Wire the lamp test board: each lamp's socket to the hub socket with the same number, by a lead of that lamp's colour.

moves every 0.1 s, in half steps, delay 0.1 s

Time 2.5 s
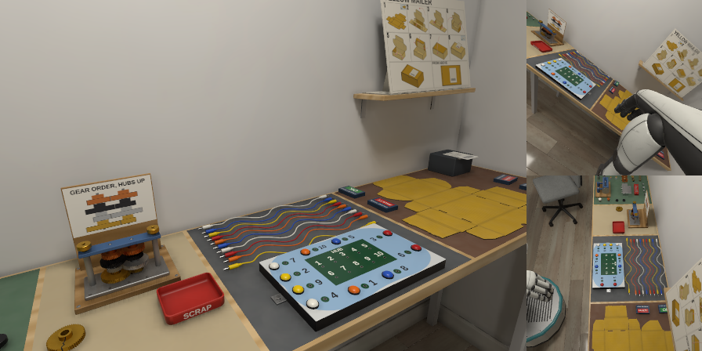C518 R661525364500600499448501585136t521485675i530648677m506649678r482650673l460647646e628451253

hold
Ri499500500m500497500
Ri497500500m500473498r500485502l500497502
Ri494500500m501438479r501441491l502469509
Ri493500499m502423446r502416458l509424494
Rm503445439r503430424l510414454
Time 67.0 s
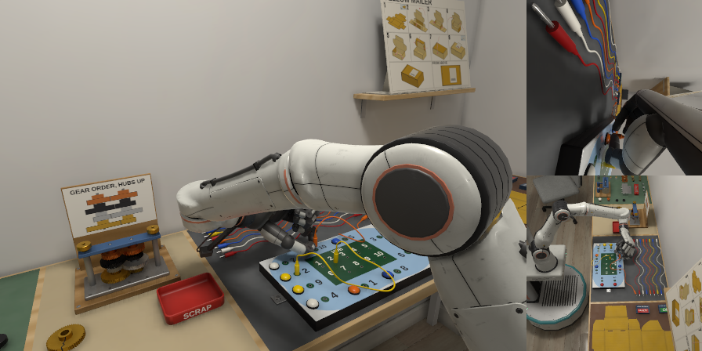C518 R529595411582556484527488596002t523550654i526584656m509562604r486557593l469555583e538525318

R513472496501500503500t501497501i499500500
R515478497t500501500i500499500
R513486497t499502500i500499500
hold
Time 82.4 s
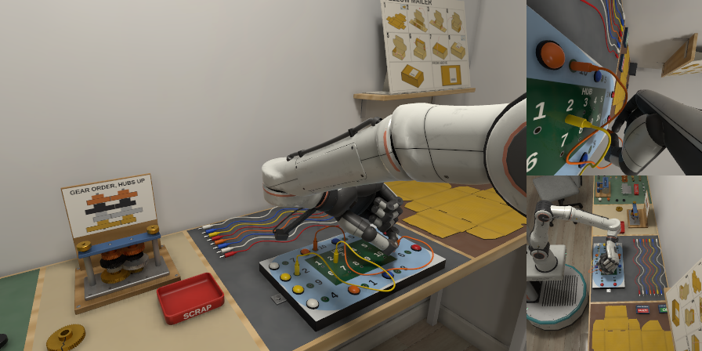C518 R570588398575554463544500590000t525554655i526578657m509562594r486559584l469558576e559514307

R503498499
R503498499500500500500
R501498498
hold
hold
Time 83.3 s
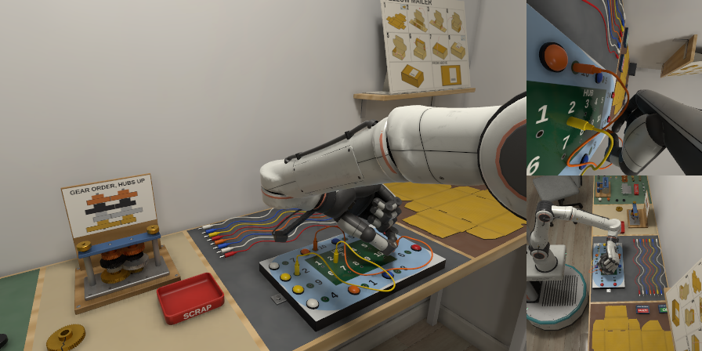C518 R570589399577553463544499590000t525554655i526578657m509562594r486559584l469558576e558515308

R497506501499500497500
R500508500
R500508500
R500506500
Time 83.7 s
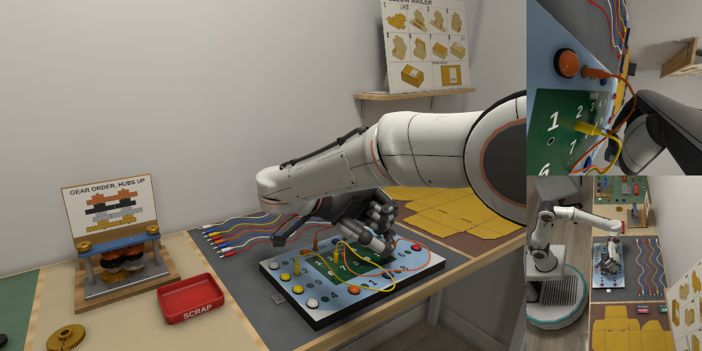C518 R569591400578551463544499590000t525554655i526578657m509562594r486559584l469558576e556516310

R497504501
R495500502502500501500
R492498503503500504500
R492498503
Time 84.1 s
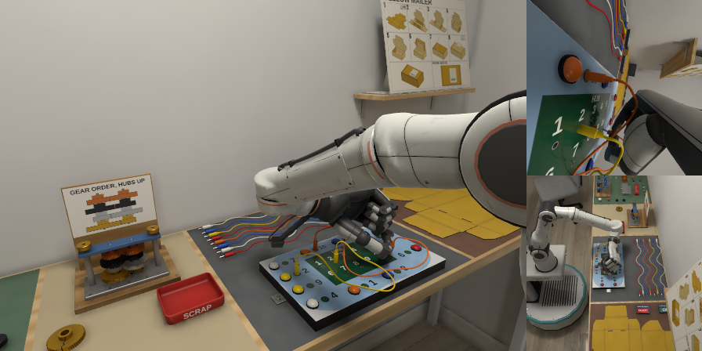C518 R568591400577552463544498590000t525554655i526578657m509562594r486559584l469558576e556516311

R492498503501500503500
R494498503501500503500
R497498501
hold
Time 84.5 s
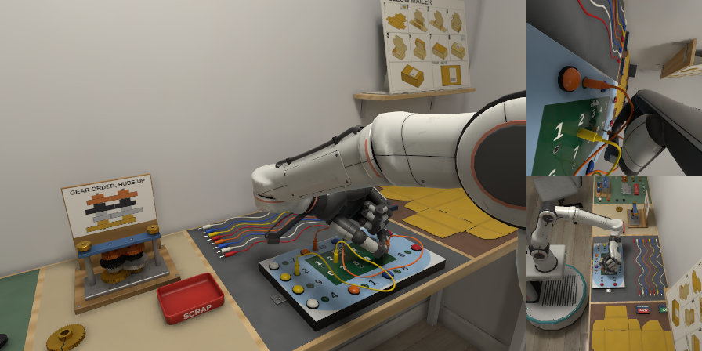C518 R566591401576553464544499590000t525554655i526578657m509562594r486559584l469558576e555516311

hold
hold
hold
R501494498
R501490498
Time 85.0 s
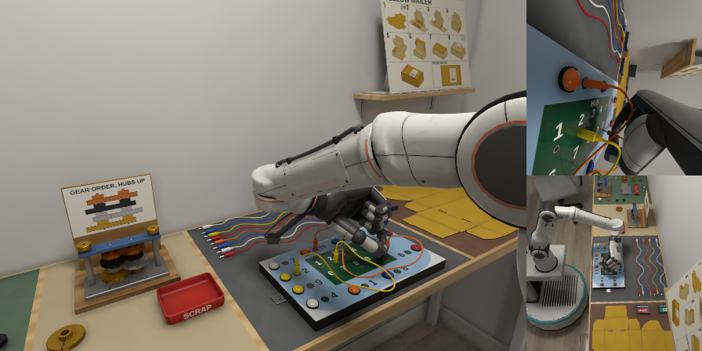C518 R566591401576553464544499590000t525554655i526578657m509562594r486559584l469558576e555516311

R503488499
R503490499
hold
R501496498
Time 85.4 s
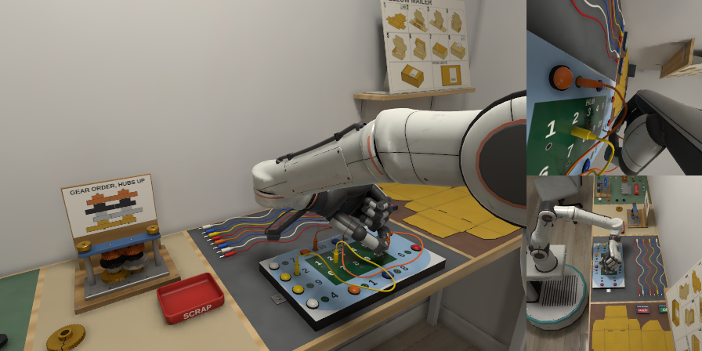C518 R566589401576554464544499590000t525554655i526578657m509562594r486559584l469558576e556516310

hold
hold
hold
R503502499494500503500
R503504499488500505500
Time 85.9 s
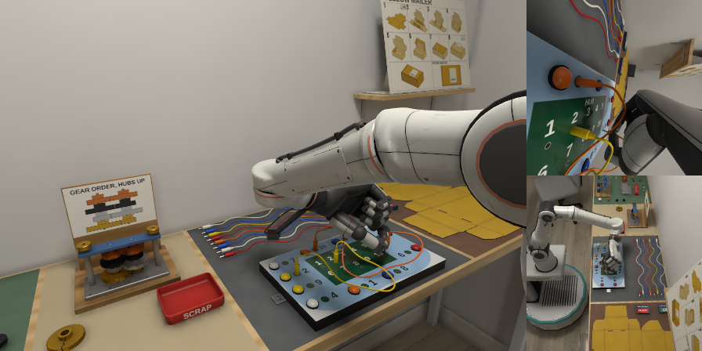C518 R566589401576553463544499590000t525554655i526578657m509562594r486559584l469558576e556516310

R501506498491500504500
R501508498t500503498
R501508498
R501508498
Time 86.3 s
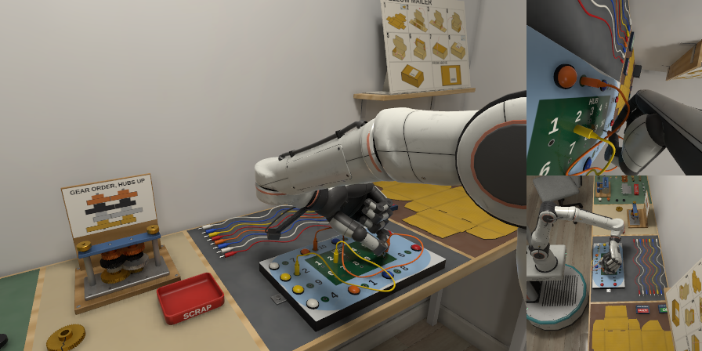C518 R566591401575553460544505590000t525554654i526578657m509562594r486559584l469558576e556516311

R501506498
hold
hold
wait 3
R501498498510500498500i501497499m500500501r500500501l501500501
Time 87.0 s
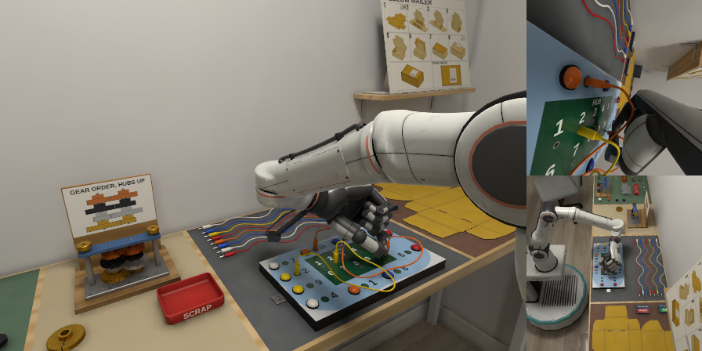C518 R566592401575553461544505590000t525554654i526578657m509562594r486559584l469558576e555516312

R499500497519500494500t501506497i501494497r500500501l501500500
R497502496522500493500t502509496i502491496m500501498r500501498l501501499
R499502497520500492500t502511494i502489494m500501497r500501496l500501497
R501506498512500495500t502513493i502487493m500501496
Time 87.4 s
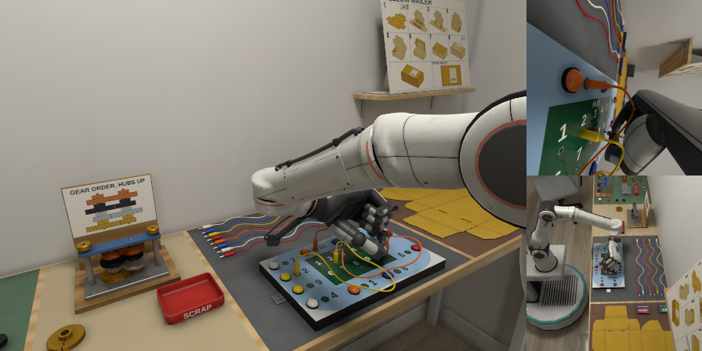C518 R566592401577555467544494590000t524554654i526578657m509562594r486560584l469558576e555516310

R501512498t502515492i503485491m500501497r500501497l500501498
R503514499t503517492i504483490
R501514498t503518491i503481489l500501499
R502514496i501481488m500500499
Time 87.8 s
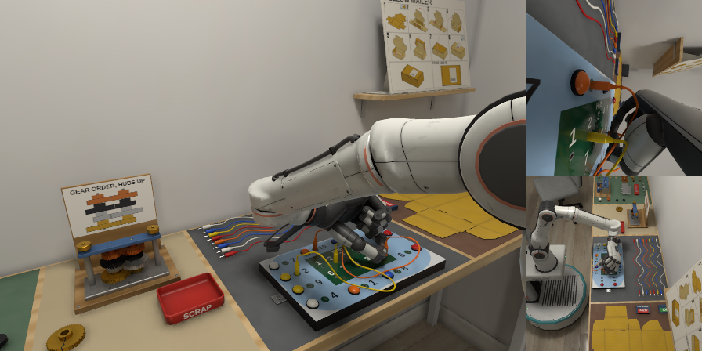C518 R566594401578555470543488589000t523555654i529578657m509564590r486561580l469559573e555516310

R504512497
R504514497t505518491
R504516497
hold
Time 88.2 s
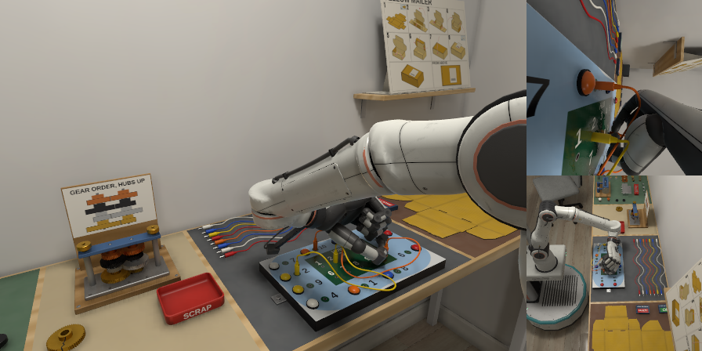C518 R566595401578555470543488589000t521555653i526578657m509564589r486561580l468560573e555516310

hold
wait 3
R502504496t505516492i503483489m500500501l501499501
R502500496t504507496i501492494m500498507r499500504l502497503
Rt503497500i499502498m499497511r500497510l501497509
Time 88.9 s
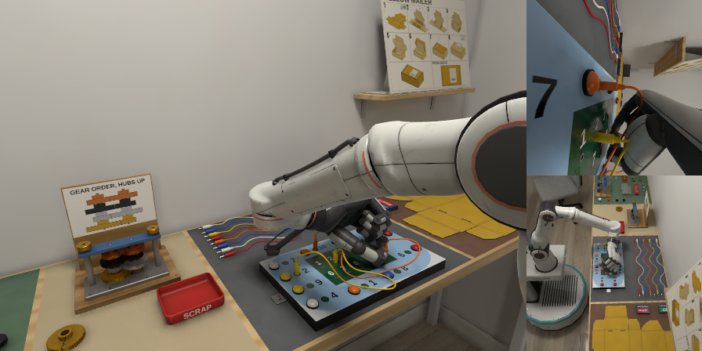C518 R566596401578555470543488589000t522556654i527578657m509564589r486561580l468560573e555516310

R501498498t502493501i498506499m499499509r500497512l501497510
R505490498500500500500t502492501i499507500m500500504
R508482497t501493501i499505501m500500503r500499504
R509480496502500501500i500501501m500500503r500499502l501500502
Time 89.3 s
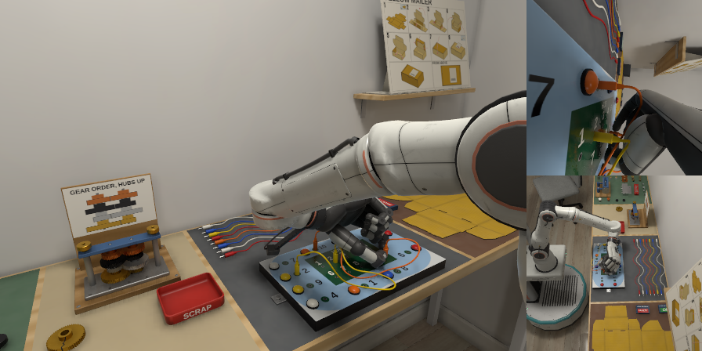C518 R566595401577555470543488589001t524550654i525584656m509562600r486558592l469555583e555516310

R508482497t500500501i500499500m500500503
Rt500502500m500500503
R503496499m500500503
Rt499504500i500497500
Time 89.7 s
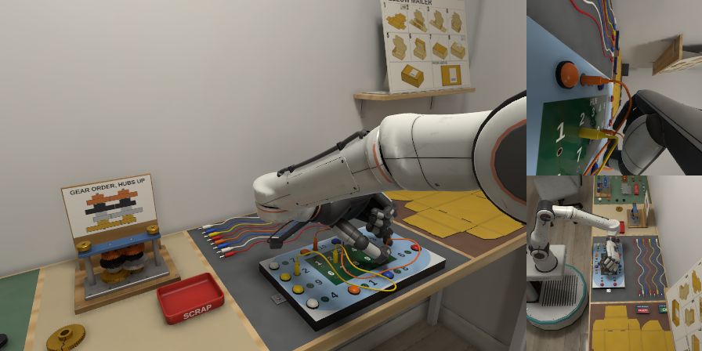C518 R568592400577556470543488589004t525548655i525585657m509561603r486557594l470555585e557515308

Rt500504500i501495500
Rt500504500
R501500498t500504500i500495500
Ri500495500
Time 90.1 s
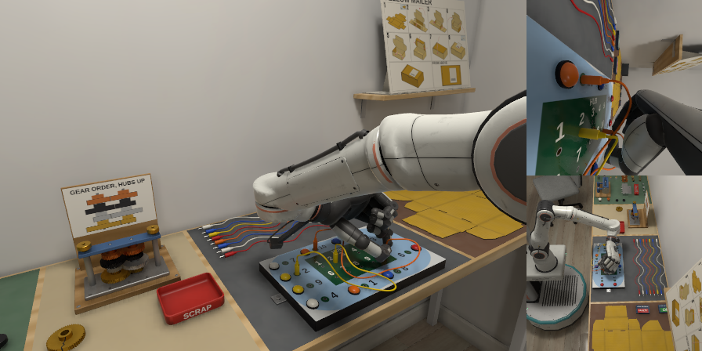C518 R568592400577556470543488589000t524552655i526581657m509561605r486557594l470555585e557515308

Rt500503500i500495500
Rt500499499i500499499
Rt501504498i501495497m500501499r500501498l500500498
Rt501508496i502491495m500500496r500500496l501500496
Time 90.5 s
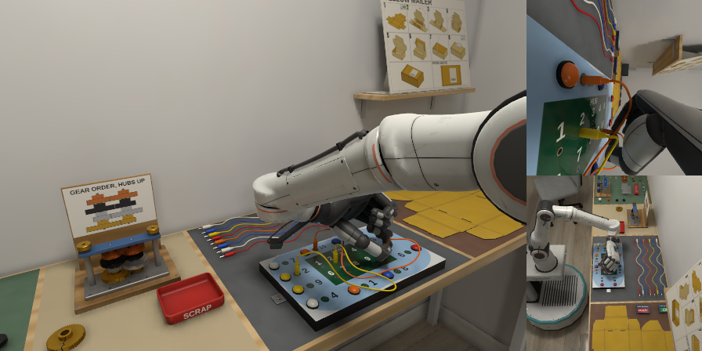C518 R567592400577556470543488589000t524554655i526578658m509561605r486557594l470555585e557515308

Rt501512495i502489494m500500495r500500496
Rm500500495r500500496l501501496
R501502498i502490495m500500495r500500496l501501496
R501504498t502510495m500500496r500500496
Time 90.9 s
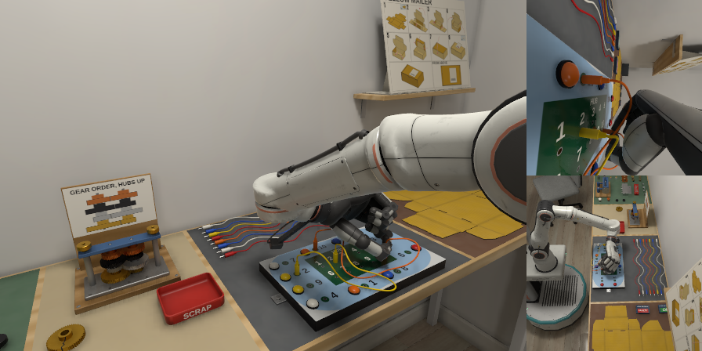C518 R568592400577556470543488589000t524556654i526577656m509562600r486557589l470556581e557515308

R502508496t502511495i502489494m500500496r500501496l500501497
R502512496m500500496r500501496l500501497
R505514496m500500496r500501496l500501497
R505514496m500500496r499501496l500501497
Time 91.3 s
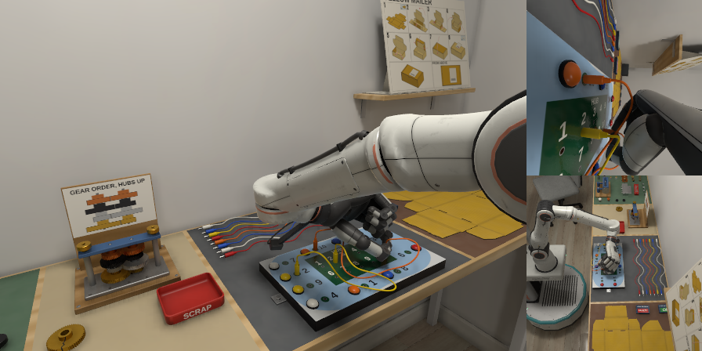C518 R568592400577556471543487589000t523556654i526577656m509562595r486557584l470557576e557515308

hold
Rm500501497r499502498l500501498
hold
Rm500502499r500502499l500501499
hold
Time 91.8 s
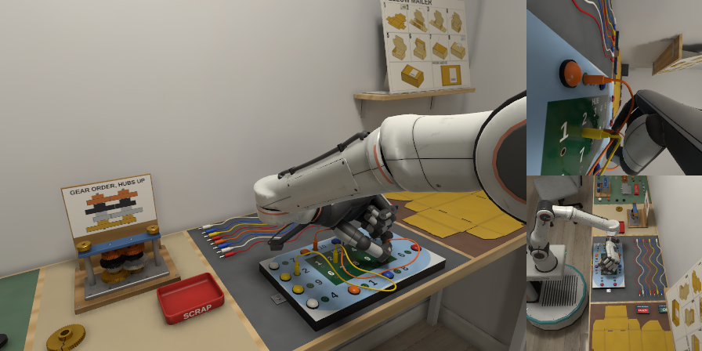C518 R568593400577557471543487589000t523556653i526577656m510564589r486560580l469559572e557515308

hold
R503508495t503508497i502490496r500501499
R503504495i502491496
R503502495t502504498i501495497m500500503r500499502l501499502
R503502495t502497500i500502499m499499508r500498505l501498505
Rt501492501i499507500m499498514r500497511l502496509
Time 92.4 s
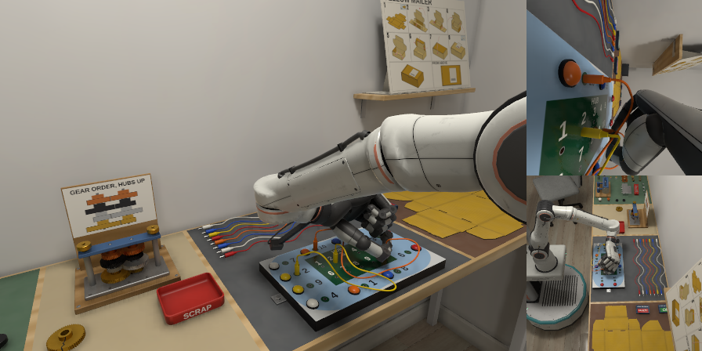C518 R568592400577556470543488589000t524556653i526578656m509564591r486560581l469559573e557515308

R502500496t501491502i499508501r500498507l501497509
R495496502i499507501m500500507
R488492505501498503500t500498500i499502500m500500503r500500503
R483480507503494511500m500500502l500500502
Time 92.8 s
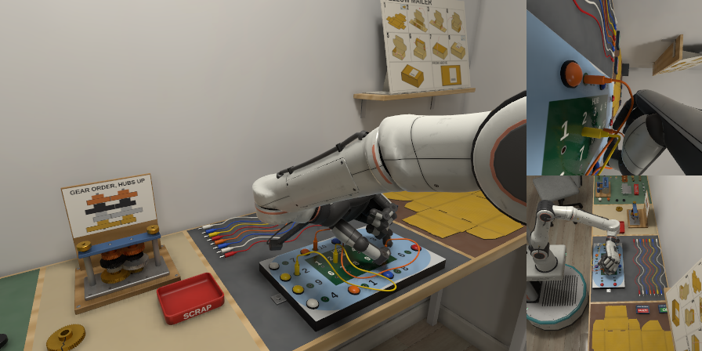C518 R567592400577556470543488589005t525547655i525587657m509562604r486557589l470555583e556515308

R480464508506488519500i500499500r500500503
R477458506509484525500r500500503
R470464505509482530500t500498500i500501500
R458474507509480531500
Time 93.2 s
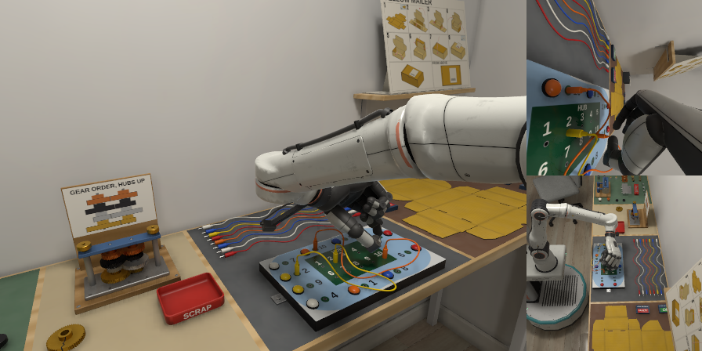C518 R561586403570568480536489593005t525548654i525586657m509562605r486557593l469555584e560513302

R446484508509480531500
R439490509509482531500
R435490509508482533500
R435492509505480534500
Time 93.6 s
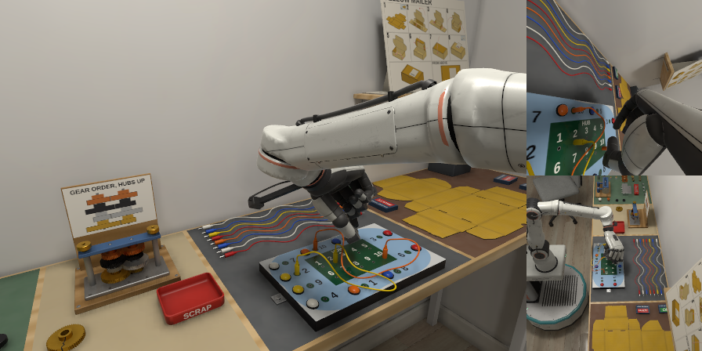C518 R548584406555583494525491596007t525546654i525588657m509562605r486557594l469555584e565511293

R436492510505480534500
R435494512505482534500
R435498512502482535500
R435500512500482534500
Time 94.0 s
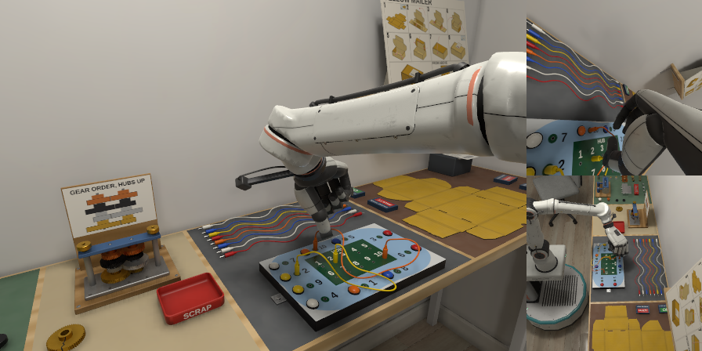C518 R533583409534594502513493599007t525546654i525588657m509562605r486557594l469555584e568510289

R438502511500482534500
R437504513499482536500
R437508513499482536500
R437510513498482535500
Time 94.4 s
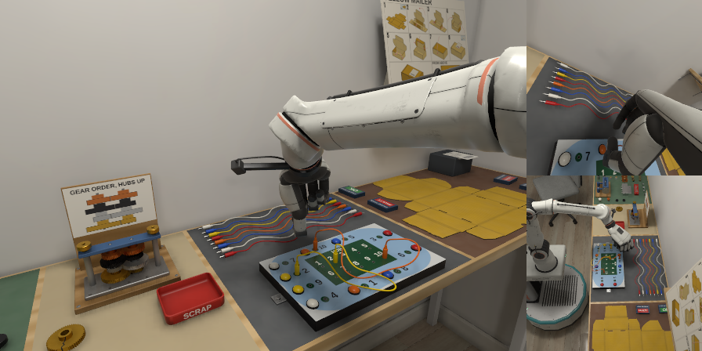C518 R517585412510599504500495600007t525546654i525588657m509562605r486557594l469555584e569510288

R437514513498484535500
R436516514496484534500
R436518514494482533500
R436516514494484533500
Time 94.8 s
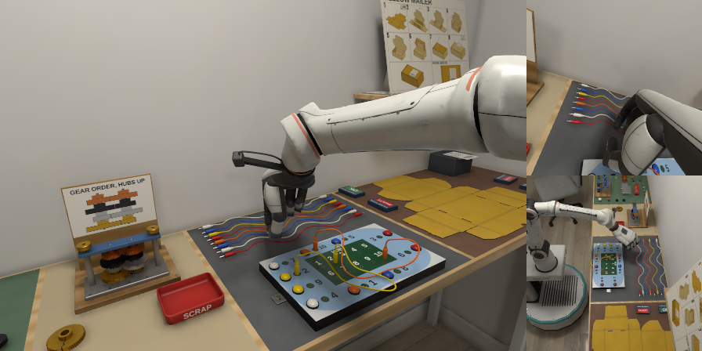C518 R501588415486599501488497599007t525546654i525588657m509562605r486557594l469555584e568510291

R439520513493484535500
R446524513491484534500
R458530512491484534500
R476538508491486531500
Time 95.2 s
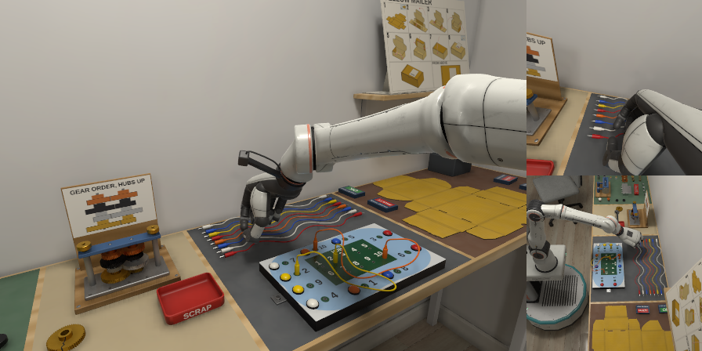C518 R487593417464593492476500597007t525546654i525588657m509562605r486557594l469555584e565512299

R493544505492488529500
R498536504493490523500
R502522501494494515500
R503510499
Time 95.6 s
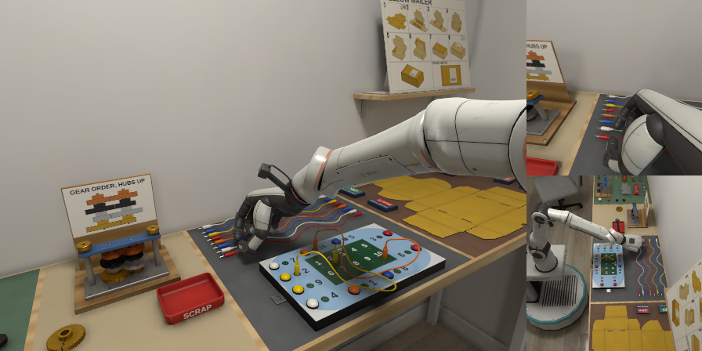C518 R483600418449584482467500595007t525546654i525588657m509562605r486557594l469555584e564514307

R503504499500500504500
hold
R501498498500500500500
R501498498
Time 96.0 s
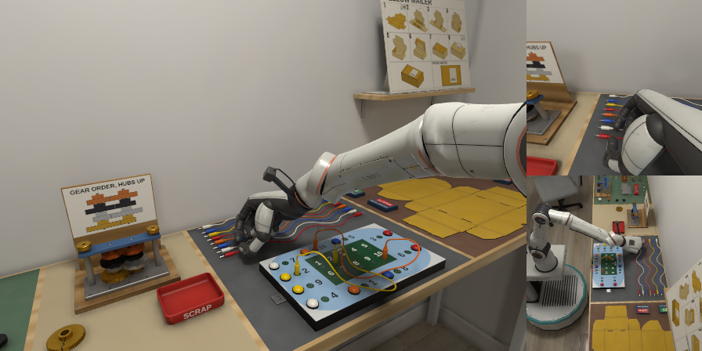C518 R483601418447583482467500594007t525546654i525588657m509562605r486557594l469555584e564514309

hold
hold
R493500492505500503500
R486502484513500505500
R480506478519502507500
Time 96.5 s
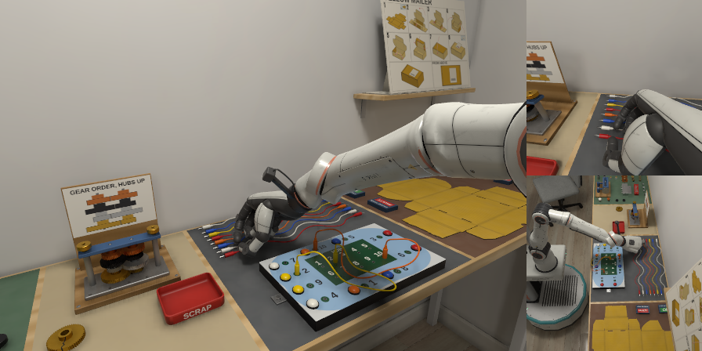C518 R482601417447583483467498594007t525546654i525588657m509562605r486557594l469555584e564514308

R478512477520504508500
R490518481510502503500
R500518487498500499500
R509510487488500498500
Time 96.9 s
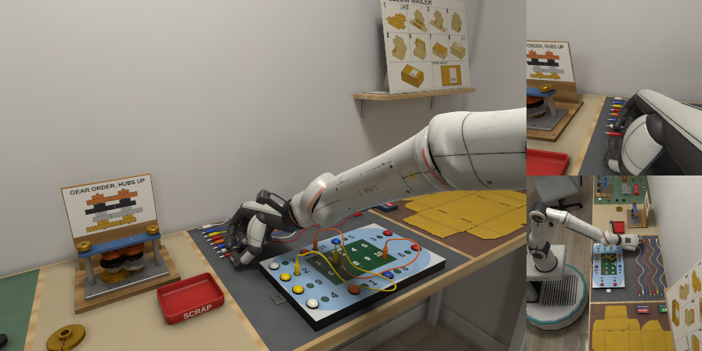C518 R478604414444582493468486594007t525546654i525588657m509562605r486557594l469555584e564513303

R514508482482500495500
R513506484483500493500t499497502
R511504488487500495500t498497502
Ri499501500
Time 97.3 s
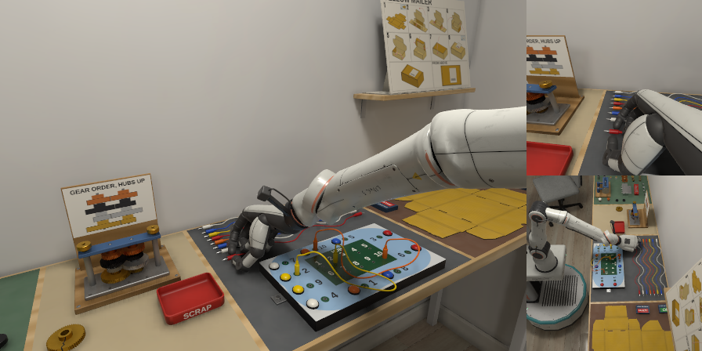C518 R480605410446583485468496595007t525547654i525588657m509562605r486557594l469555584e564513303

R503506495496500498500t498498501
hold
Rt499501501i500498500
Rt499504500i500495500
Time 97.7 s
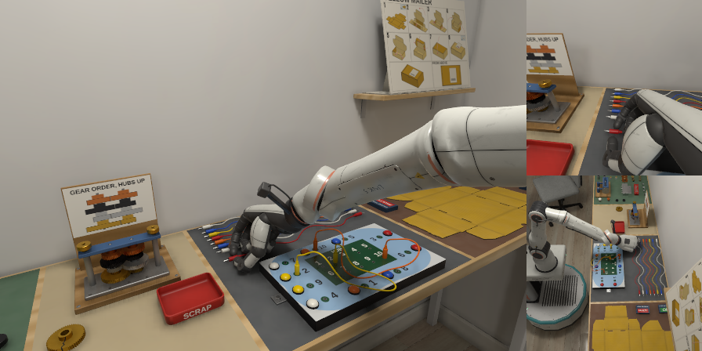C518 R481605409447583483469499595008t525546654i525588657m509562605r486557594l469555584e565512303

Ri501495500
Rt499504500i500495500
Ri500495500
Rt499502500i500495500
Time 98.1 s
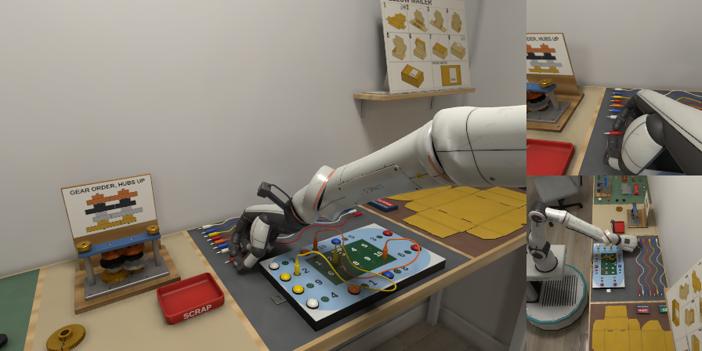C518 R481605409447583483468499595002t525549654i525584657m509562605r486557594l469555584e565512303

Rt499503500i501495500
Rt499503500i501495500
Rt499504500i500498499
Rt499501499i500497498r500500499
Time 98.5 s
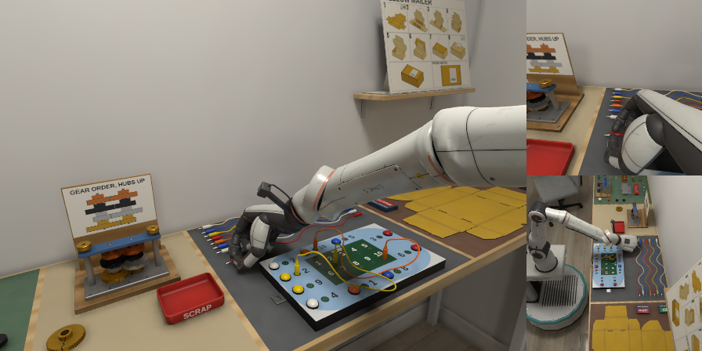C518 R481605409447583483468499595000t525551654i526579657m509562605r486557594l469555584e565512303

Rt500504498i501495497m500500497r500500496l501501497
Rt500505497i501493497m500499495l501501496
Rr500500496
Rm500500495r500500496l501501496
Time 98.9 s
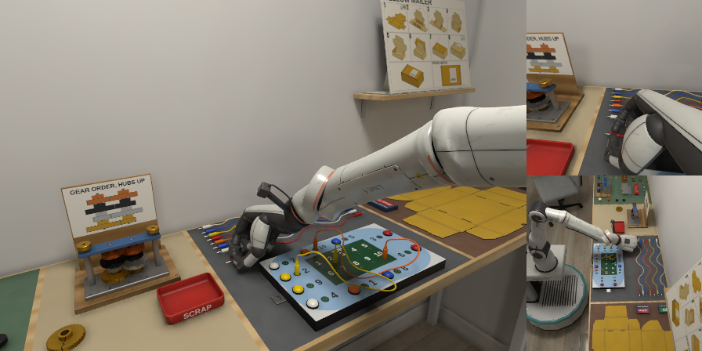C518 R481605409447583483468499595000t525552654i527577656m509561602r486557591l470556582e565512303

Rm500500495r500500496
Rr500500496l501501497
Rt500506498m500500496r500501496l500501497
Rm500500496r500501496l500501497
